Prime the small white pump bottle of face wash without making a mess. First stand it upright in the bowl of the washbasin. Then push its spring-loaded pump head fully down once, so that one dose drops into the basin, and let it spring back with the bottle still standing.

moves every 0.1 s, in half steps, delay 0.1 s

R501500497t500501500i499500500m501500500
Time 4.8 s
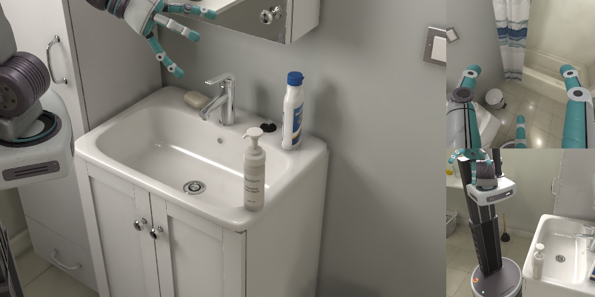C535 R485614498587545478460536416119t500431623i559534623m441534623e382573524

R503506501501498502500t500511500i491495500m509495500
R505514507499496503500t500510503i487493504m513493504
R509528518498492507500t500503500i497498500m503498500
R513546530497486510500t500500499i498499499m502499499
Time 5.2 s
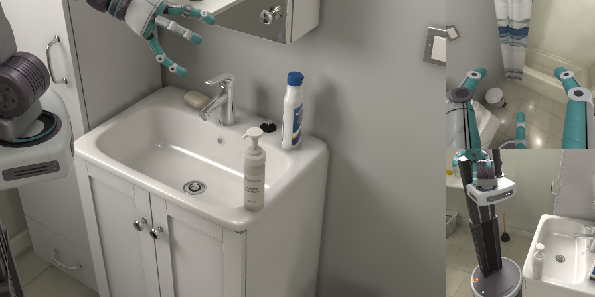C535 R486616499586546479461535415104t500440625i551529625m449529625e382573524

R517562543496482514500i501501498m499501498
R518574551495478517500t500502499i499500499m501500499
R520580557493476517500t500503500i496498500m503498500
R521582558493476517500t500518502i478487501m522487501
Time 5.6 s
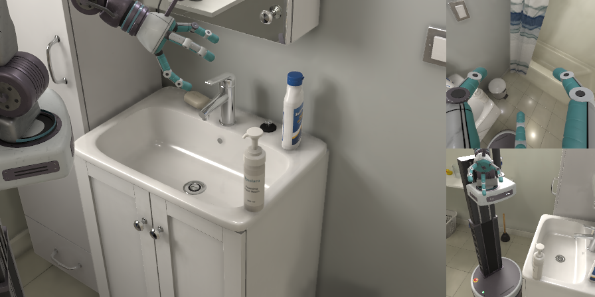C535 R488630509583554489470528409104t500440623i551529624m449529624e389572522

R519582561493476517500t500502500i498499500m502499500
R519580561493474517500t500512500i487493500m513492500
R519580561493474517500t500492498i511506498m489506498
R519580561493476517500t500494499
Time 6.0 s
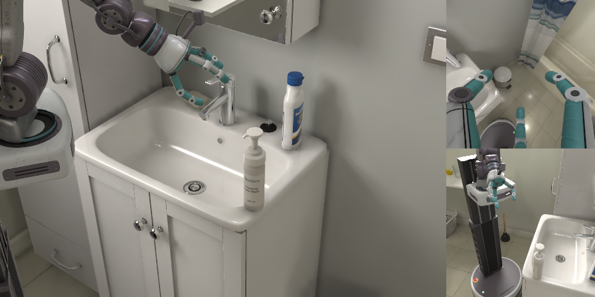C535 R493650524575566502486519403080t500451624i539523625m461523625e407573521

R517582562491476516500
R517582562491474516500
R517580562491476516500
R517580562493476515500
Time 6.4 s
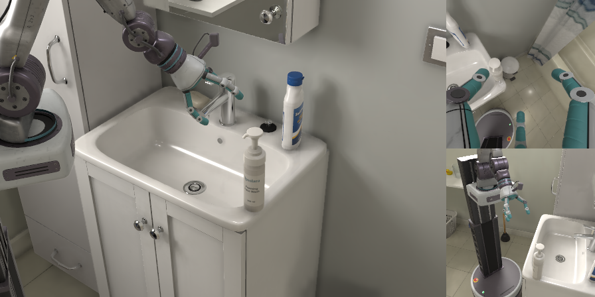C535 R496668537566575510502511401101t500443623i549528623m451529623e425579526

R517576560492478513500
R515570556492478513500
R512558545493482511500
R508544533496488508500
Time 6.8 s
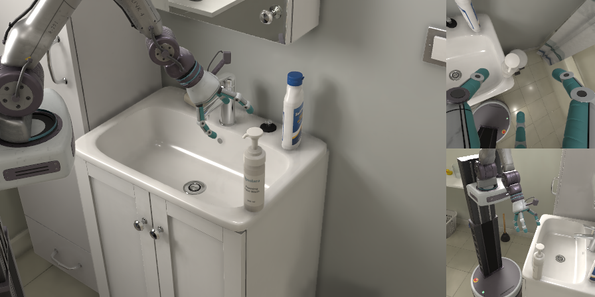C535 R500684548556582514517506402101t500443623i549529623m450529623e438588532

R504526522497492503500
R500512511
R499504503500498500500
hold
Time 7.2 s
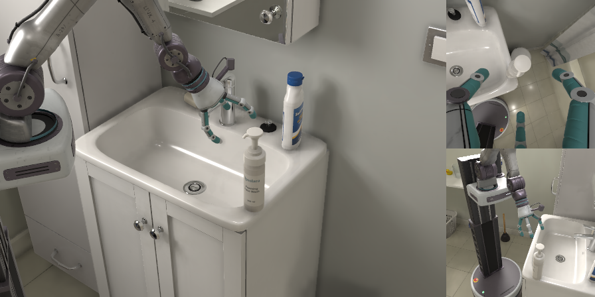C535 R500688552554583515520505402101t500443623i549529623m450529623e441590534

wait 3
R499498496
R498498494
hold
hold
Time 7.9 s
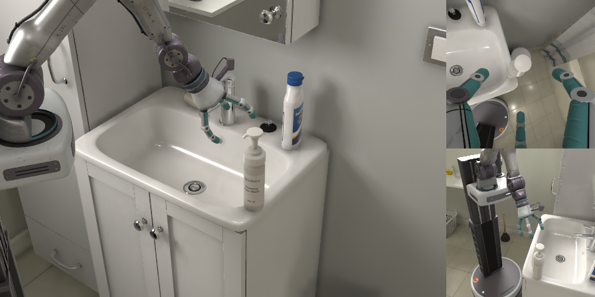C535 R500688551554583515520504402101t500443623i549529623m450529623e441590534

Rt500501500i499499500m501499500
R502500499499500503500t500506500i495497500m505497500
R506502500496498508500
R513504502494494513500i495497500m505497500
R520506503491492516500i496498500m504498500
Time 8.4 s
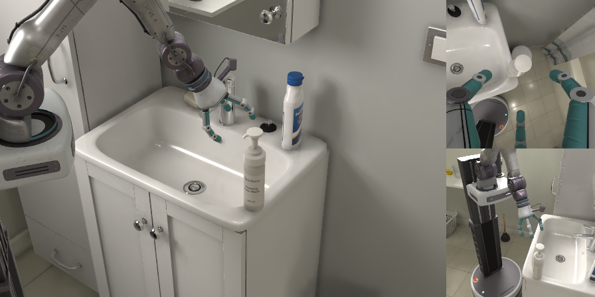C535 R501688552551585514521503402092t500448623i546526623m454526623e441591534

R527510505488490521500t500501500
R531514508486488526500t500497500
R532516508487486528500t500507500i488493500m512493500
R531520508487486528500t500503500i499500500m501500500
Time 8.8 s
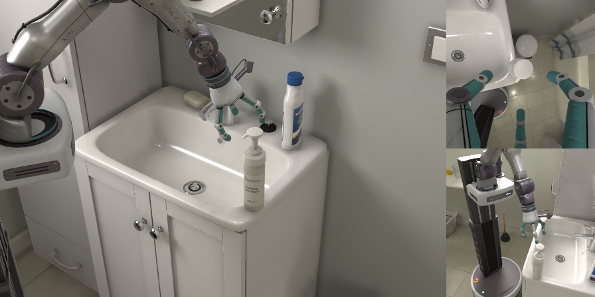C535 R508692554532594509531499405084t500448623i541524623m459524623e448598536

R528530507488486527500t500509500i491495500m509495500
R525542506490486527500t500499500i505503500m495503500
R518552504491488522500
R511554502493490517500
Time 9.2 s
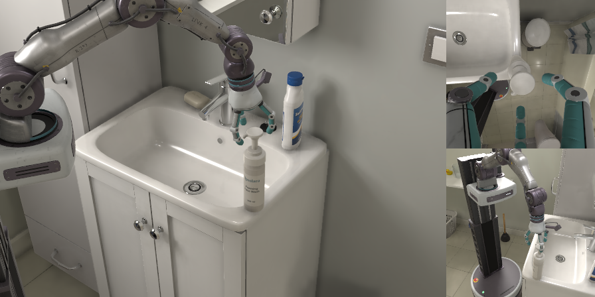C535 R513701555511599503540498409079t500452623i539523623m461523623e458614539

R508548499496494512500
R506538498497496510500
R501524497
R499510498501498502500
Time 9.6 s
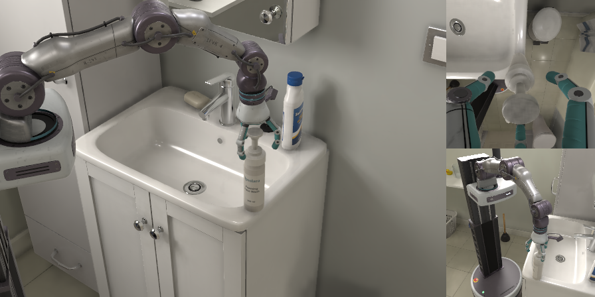C535 R514709556504600501544499410084t500451623i542524623m458524623e462624540

R499502498
R499500498500500500500
hold
hold
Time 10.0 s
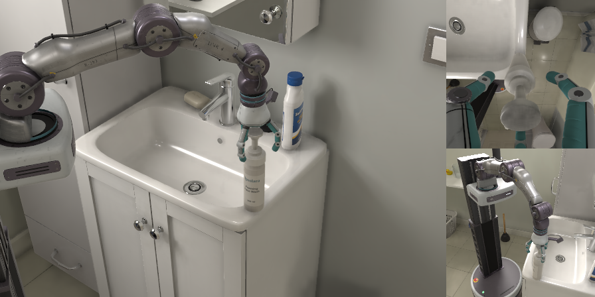C535 R514710556503600501544499410084t500451623i542524623m458524623e462627541

R499508498t500507500i496497500m504498500
R500520500
R500524500m504498500
R500522500t500502500i496497500m504497500
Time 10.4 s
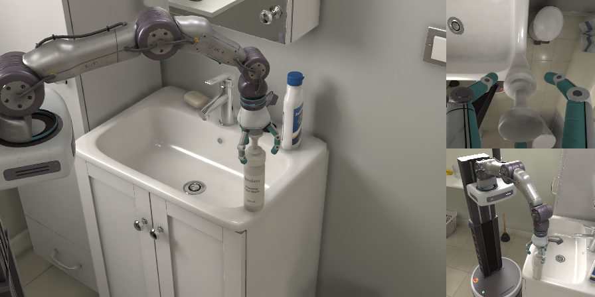C535 R514713556503600501544499410076t500457623i539522623m461523623e463628541

R499516498i496497500m504498500
R499512496t500502500i496497500m504498500
Rt500504500i496497500m504497500
Rt500505500i496498500m504498500
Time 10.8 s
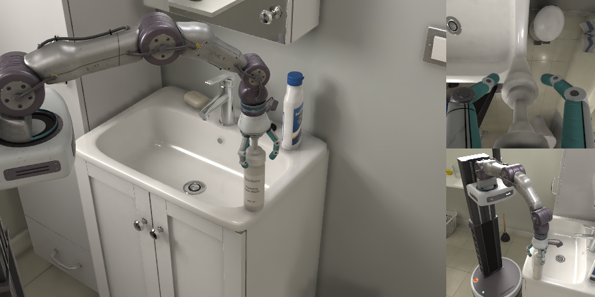C535 R514717556503600501544499410067t500459623i534520623m465520623e463631541

R499498498t500505500i496498500m504497500
Rt500505500i496498500m504497500
Rt500505500i496497500m504497500
Rt500505500i496497500m504497500
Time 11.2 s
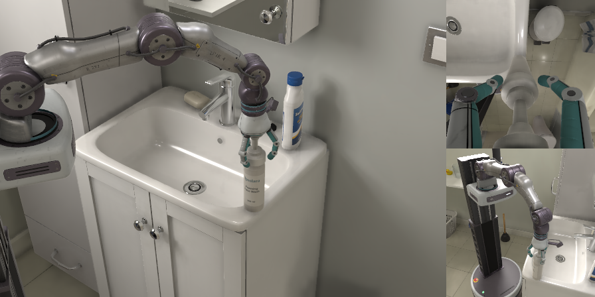C535 R514717556503600501544499410056t500465623i530517623m470517623e464632541

Rt500506500i496497500m504497500
Rt500503500i496497500m504497500
Ri499499500m501499500
Rt500507498i492496498m508495498
Rt500513496i486492495m515492495
Rt500516495i481489493m519489493
Ri482490493
hold
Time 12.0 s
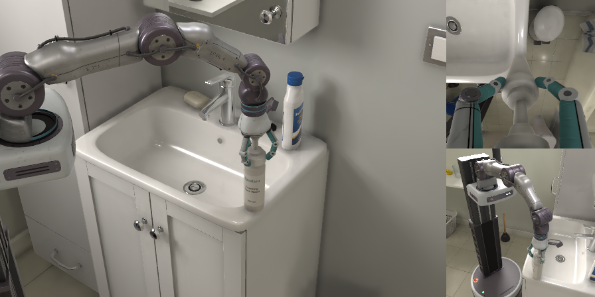C535 R514717556503600501544499410048t500469623i526515623m473516623e464632541

R497496497
R497488497
R496474499500502500500
R488458513500504500500
R473452531502504499500
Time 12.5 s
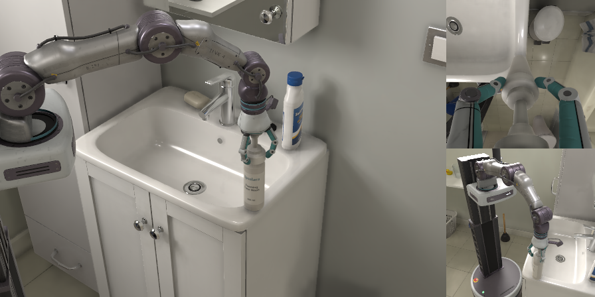C535 R514714556503600501544499410048t500469623i526515623m473516623e463629541

R456466556
R442486578
R435496586
R435498586502498499500
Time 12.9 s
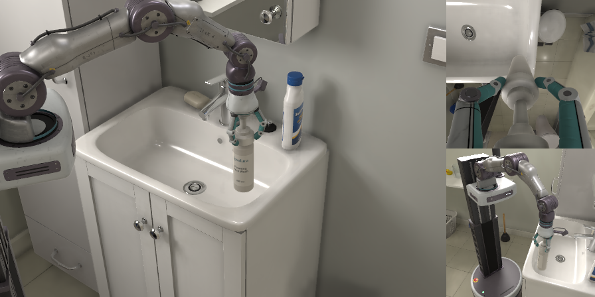C535 R504708571504600502542500409048t500469623i526515623m473516623e456619550

R435500586502496499500
R436504584
R439518579
R445536572
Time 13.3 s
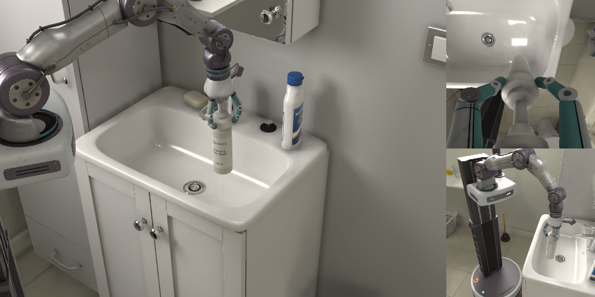C535 R491709590504600503544501410048t500469623i526515623m473516623e449618562

R455558558502500499500
R467574544502502499500
R480582526502506499500
R488586513500506500500
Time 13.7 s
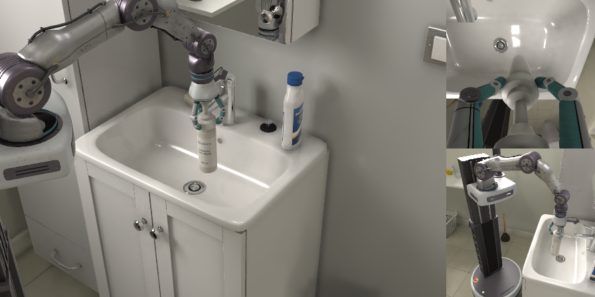C535 R482723602503600503543501410048t500469623i526515623m473516623e447630570

R495588504500506500500
R497584499502506499500
R499568498502506499500
R499550498
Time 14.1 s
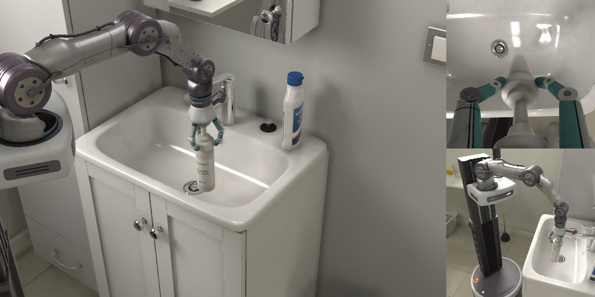C535 R481742603503600503538501408048t500469623i526515623m473516623e448647571

R499530496502502499500
R499514496502502499500
hold
hold
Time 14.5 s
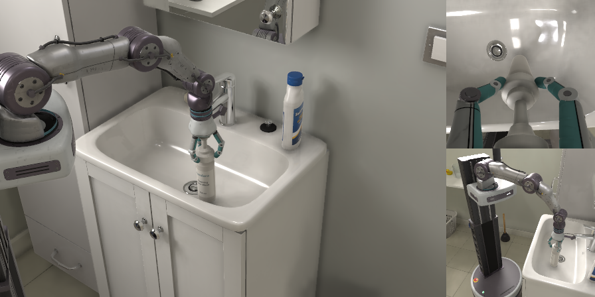C535 R481748603504600503536502407048t500469623i526515623m473516623e448652571

hold
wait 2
R499500498
R499506498
R499508496
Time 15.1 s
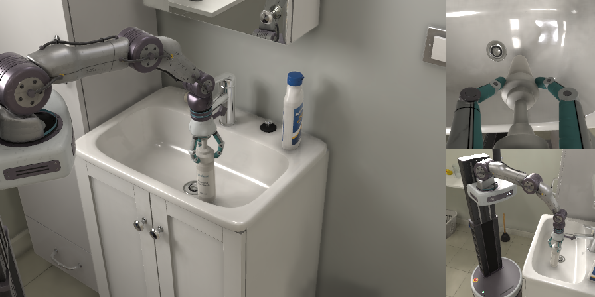C535 R481748603504600503536502407048t500469623i526515623m473516623e448652571

R497508497
R497506499500500500500
R499506498
R499508498
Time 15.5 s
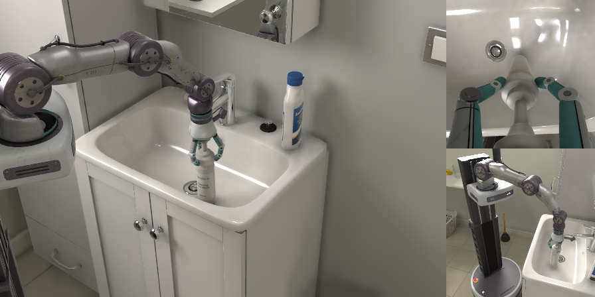C535 R481750603503600503536502407048t500469623i526515623m473516623e448655571

R499508496
R499506498500500500500
R499508496
R499508496
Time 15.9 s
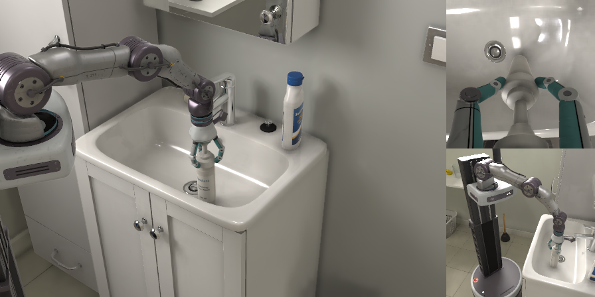C535 R481752603503600503536502407048t500469623i526515623m473516623e447658571

R499506498500500500500
R497496497
hold
hold
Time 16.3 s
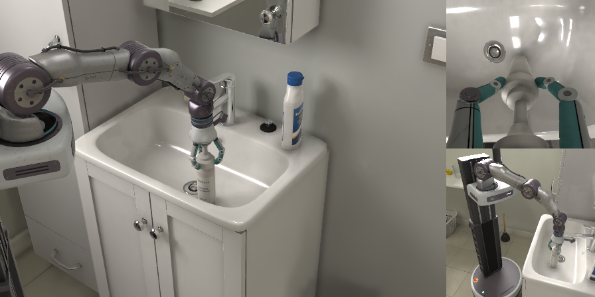C535 R481753603503600503536501407048t500469623i526515623m473516623e447659571

hold
Rm517489493
Rm517489493
R499498498t500511497i488493496m512492496
R499500498t500503499i496498499m504498499
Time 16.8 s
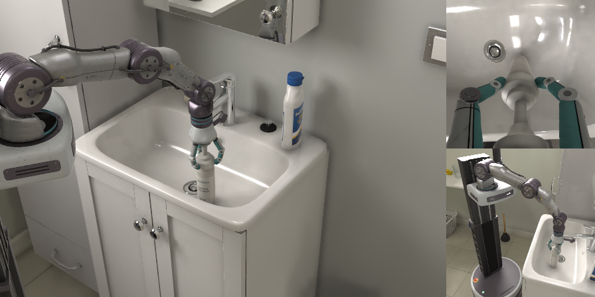C535 R481753603503600503536501407048t500469623i526515623m473516623e447659570

Rt500499500i501501500m499501500
Rt500497500i503502500m497502500
Rt500495500i505503500m496503500
Rt500483500i516509500m485509500
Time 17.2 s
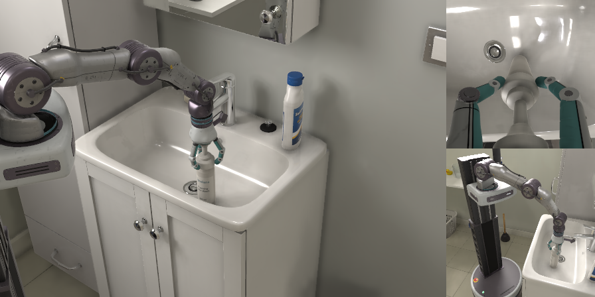C535 R481754603503600503536501407052t500467623i528516623m471517623e447659570

Ri513508500m488507500
Rt500490500
Ri503502500
hold
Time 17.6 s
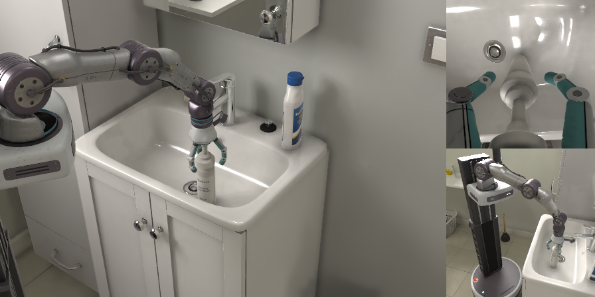C535 R481754603503600503536501407081t500451623i541523623m459523623e447660570

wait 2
R499496496
R499486496502500499500
R499472498503500497500
R499452496505500496500
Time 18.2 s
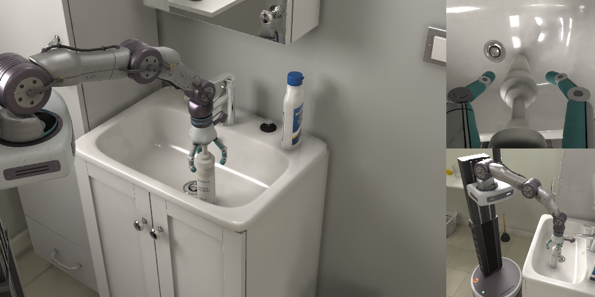C535 R481752603504600503536502407083t500451623i542524623m458524623e448655571

R496434495506500494500
R496426495508500493500
R497428497509500490500
R496436495514502486500
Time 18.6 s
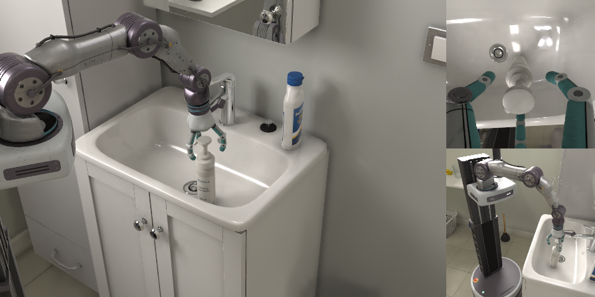C535 R481738603509599508536504407083t500451623i542524623m458524623e447636571

R495446493519506481500
R495462493524508477500
R495476491526508476500
R495482491526508476500
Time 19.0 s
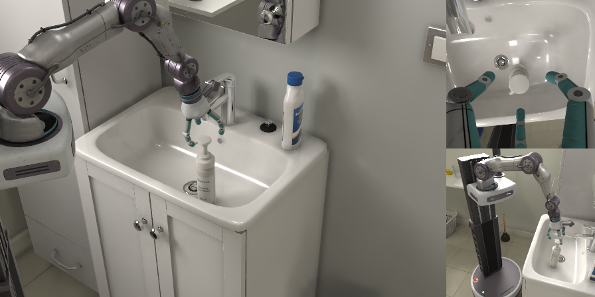C535 R481729603522595520534512407083t500451623i542524623m458524623e446625569

R495484493524506479500
R498488494521506482500
R498492494515504488500
R499494496508502493500
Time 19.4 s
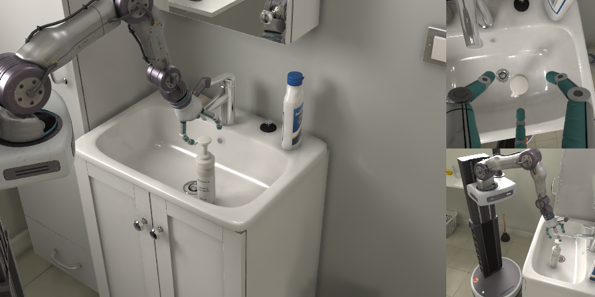C535 R480725602539585536532524408083t500451623i542524623m458524623e445621569

R501496496505500496500
hold
hold
hold
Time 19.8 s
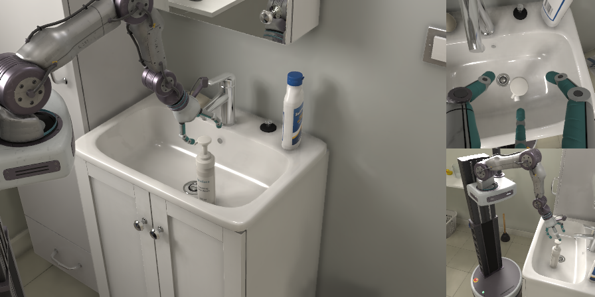C535 R480724602541583538532526409083t500451623i542524623m458524623e445621568

Rt500506501i498499501m502499501
Rt500521505i491495505m506496504
Rt500541503i484491507m517490507
Rt500556494i477487506m526485507
Rt500556483i480488503m522487504
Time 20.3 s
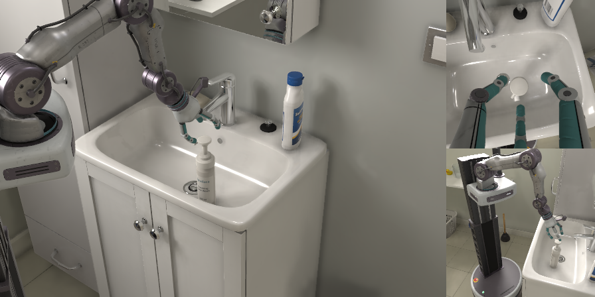C535 R480725602541583538532526409041t500488628i530517630m470518630e445621568

Rt500539482i486492501
Rt500519488m507496500
Ri494496499m506496498
Rt500495504i493496492m507496492
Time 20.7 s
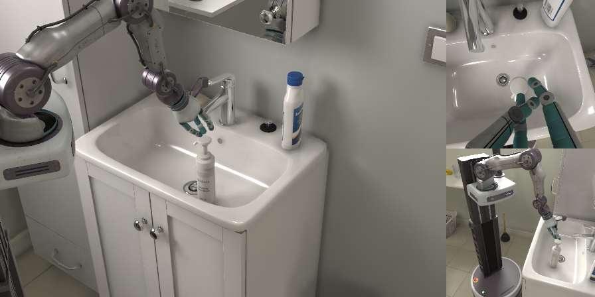C535 R480724602541583538532526409028t500526611i516510631m484509631e445621568

Rt500486509i494496478m506497477
Rt500480510i498499466m501499465
Rt500481508i504502470m494503469
Rt500482508i505503479
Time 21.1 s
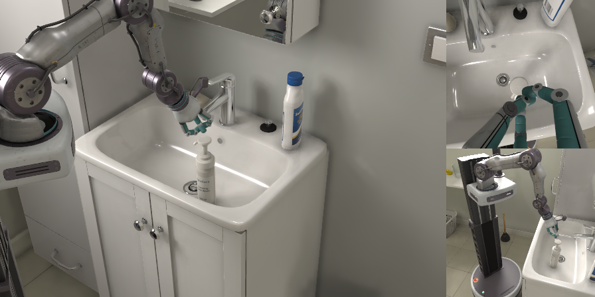C535 R480724602541583538532526409017t500518613i512507605m488507604e445621568

Rt500485508i501500489m499500489
Rt500493503i502501497m498501497
Rt500497501i501501498m499501498
R499506498
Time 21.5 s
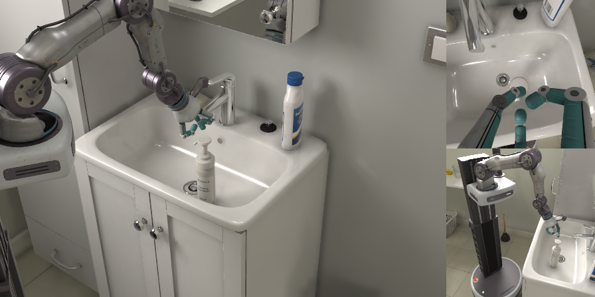C535 R480724602541583538532526409008t500501623i513508593m487508593e445621568

R500516500
R503526501
R503536503
R503534501
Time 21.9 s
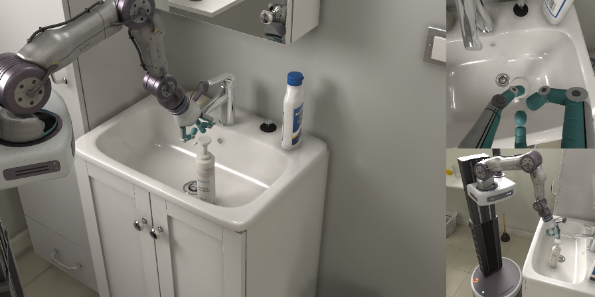C535 R480730603541583538533526409008t500500623i514508591m486508591e446627570

R502524499
R501516497
R501516496
R501516496
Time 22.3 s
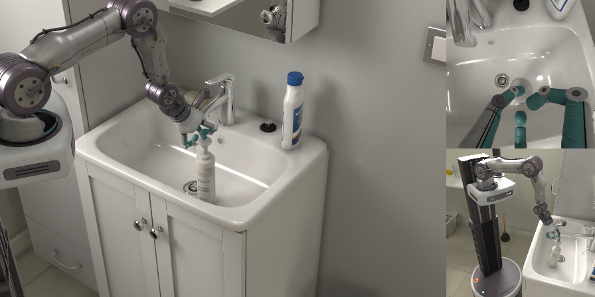C535 R481735603541583538533526409008t500500623i514508591m486508591e447631571

R501516496
R501516496
R501518497
R501516497
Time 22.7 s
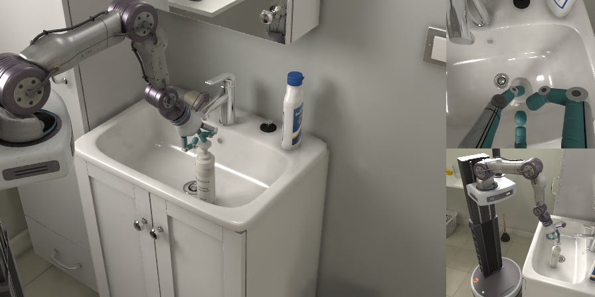C535 R481736604541582539533526409008t500501622i514508591m486508591e447633571

R501518496t500499502
R502520495
hold
Rt500497503
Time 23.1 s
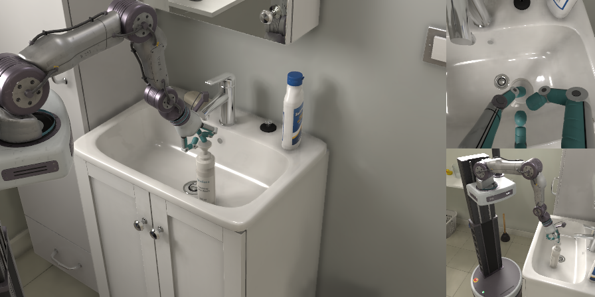C535 R480736604542582539533527409009t500502622i514508591m486508591e447633571

Rt500496503
hold
Rt500495503
R502518495
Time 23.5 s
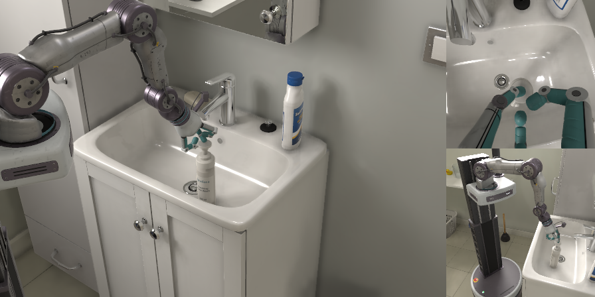C535 R480736604542582539533527409009t500501622i514508591m486508591e447633571

R501512496t500495503
R501502496t500496503
R501490496t500496503
R501480496
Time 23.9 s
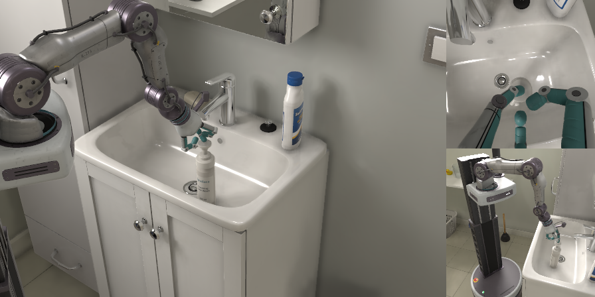C535 R481735603541583539533526409008t500499624i514508591m486508591e447631571

R501472496
R499462496
R495442493t500501500
R488428485t500503498
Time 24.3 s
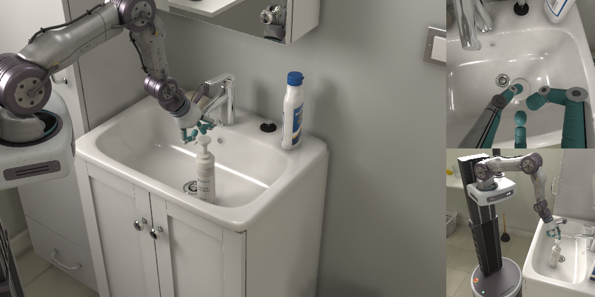C535 R480726603541583538533526409010t500497625i514508591m486508591e445623569

R475428471
R462438458
R463452462
R473468471
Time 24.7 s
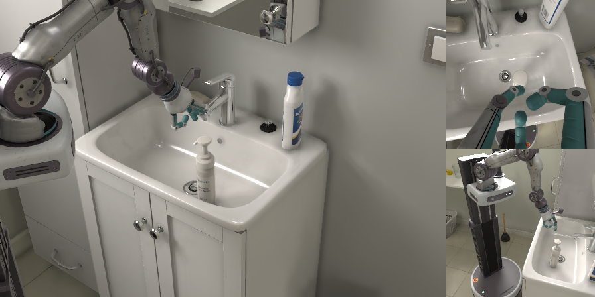C535 R474713597541583538533526409008t500500623i514508591m486508591e441609565

R485482482
R494492489
hold
hold
